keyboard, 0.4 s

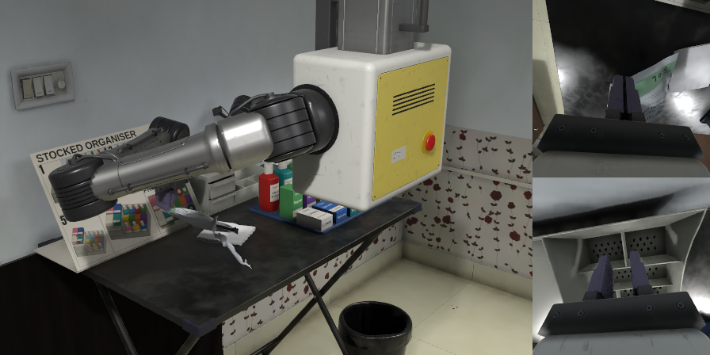R -137 603 1961, -36 88 31, 64 0 77, 26. L -244 563 1443, -12 99 11, 65 0 76, 2. Base. Camera 1467, 0 33 94, 100 1 0

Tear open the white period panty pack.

R> a6 f3 w6 j1 L> a4 f82 s5 k4 l4 z2
